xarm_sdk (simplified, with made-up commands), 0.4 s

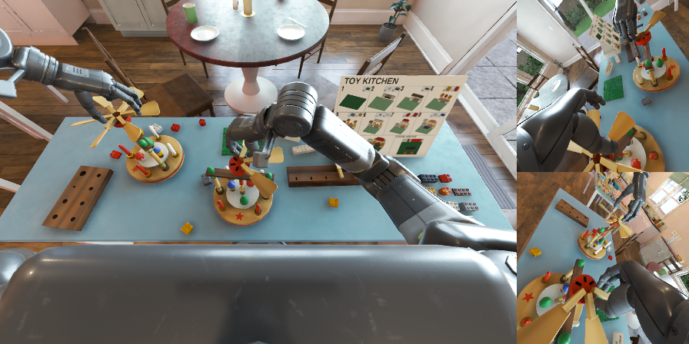R 344 43 280, 7 1 -100, 41 91 4, 19, tips 15 30 125, 24 64 125, 6 64 126, -10 40 66, -22 40 58. L 432 381 332, 1 0 -100, -43 90 0, 74, tips 15 -2 125, 24 -92 126, 6 -92 126, -10 -40 66, -21 -39 60. Base. Head 0 62. Camera 57 3 706, 47 0 -88, 0 -100 0
right.set_servo_cartesian([344.1, 43.4, 279.6, 177.6, 3.3, 155.3])
right.set_gripper_position(165)
right.move_thumb(14.5, 30.1, 124.6)
right.move_index(23.8, 63.6, 125.0)
right.move_middle(6.3, 63.7, 125.7)
right.move_ring(-9.9, 40.4, 66.0)
right.move_little(-21.7, 39.6, 58.3)
left.set_servo_cartesian([431.8, 380.9, 332.5, -179.8, 0.3, -154.7])
left.set_gripper_position(656)
left.move_thumb(14.8, -2.5, 124.7)
left.move_index(24.0, -91.7, 125.6)
left.move_middle(6.0, -91.5, 125.5)
left.move_ring(-9.7, -39.8, 66.2)
left.move_little(-21.5, -38.7, 59.8)
base.move(0.0, 0.0, 0.0)
head.move(0.1, 62.0)

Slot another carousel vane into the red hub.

right.set_servo_cartesian([338.5, 34.8, 279.7, 177.6, 3.2, 136.9])
right.set_gripper_position(163)
right.move_thumb(14.8, 30.0, 124.7)
right.move_index(23.8, 63.7, 124.9)
right.move_ring(-9.9, 40.5, 66.2)
right.move_little(-21.3, 38.6, 60.1)
left.set_servo_cartesian([431.7, 380.9, 332.5, -179.8, 0.3, -154.7])
left.set_gripper_position(661)
left.move_thumb(14.8, -1.8, 124.9)
left.move_index(23.9, -91.8, 125.6)
left.move_middle(6.0, -92.0, 125.5)
left.move_little(-21.3, -38.6, 59.8)
base.move(-0.1, 0.0, 0.0)
